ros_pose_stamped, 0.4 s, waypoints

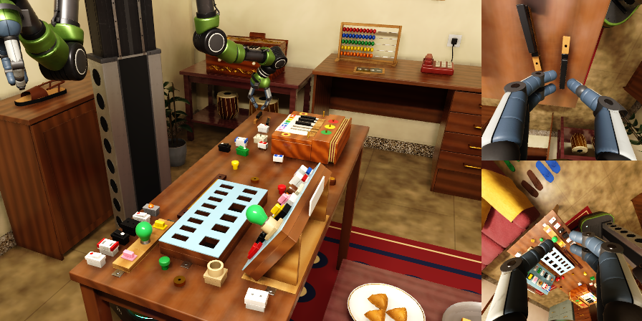R 424 -520 1270, -1 0 -100, -99 17 1, 24, tips 0 -21 145, 12 20 147, -12 20 147. L 68 541 867, 0 0 -100, -89 -46 0, 15, tips 0 17 146, 12 -16 147, -12 -16 147. Base. Camera 1355 -752 1511, -66 60 -45, 67 74 0
right_pose: {position: {x: 0.4236, y: -0.5198, z: 1.2702}, orientation: {x: 0.643, y: -0.766, z: -0.002, w: 0.002}}
right_gripper: {position: 0.0238}
right_thumb: {thumb_x: 0.0000, thumb_y: -0.0210, thumb_z: 0.1454}
right_index: {index_x: 0.0115, index_y: 0.0199, index_z: 0.1468}
right_middle: {middle_x: -0.0115, middle_y: 0.0199, middle_z: 0.1468}
left_pose: {position: {x: 0.0678, y: 0.5406, z: 0.8669}, orientation: {x: -0.855, y: 0.518, z: -0.001, w: 0.001}}
left_gripper: {position: 0.0154}
left_thumb: {thumb_x: 0.0000, thumb_y: 0.0167, thumb_z: 0.1455}
left_index: {index_x: 0.0115, index_y: -0.0158, index_z: 0.1470}
left_middle: {middle_x: -0.0115, middle_y: -0.0157, middle_z: 0.1468}
base: {forward: 0.0000, left: 0.0000, turn_left: 0.000}

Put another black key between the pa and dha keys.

right_pose: {position: {x: 0.4235, y: -0.5203, z: 1.2698}, orientation: {x: 0.643, y: -0.766, z: -0.002, w: 0.003}}
right_gripper: {position: 0.0237}
right_thumb: {thumb_x: 0.0000, thumb_y: -0.0213, thumb_z: 0.1455}
right_index: {index_x: 0.0115, index_y: 0.0202, index_z: 0.1469}
right_middle: {middle_x: -0.0115, middle_y: 0.0202, middle_z: 0.1469}
left_pose: {position: {x: 0.0672, y: 0.5396, z: 0.8644}, orientation: {x: -0.856, y: 0.518, z: 0.000, w: 0.001}}
left_gripper: {position: 0.0149}
left_thumb: {thumb_x: 0.0000, thumb_y: 0.0164, thumb_z: 0.1455}
left_index: {index_x: 0.0115, index_y: -0.0152, index_z: 0.1465}
left_middle: {middle_x: -0.0115, middle_y: -0.0158, middle_z: 0.1467}
base: {forward: -0.0003, left: 0.0003, turn_left: 0.000}
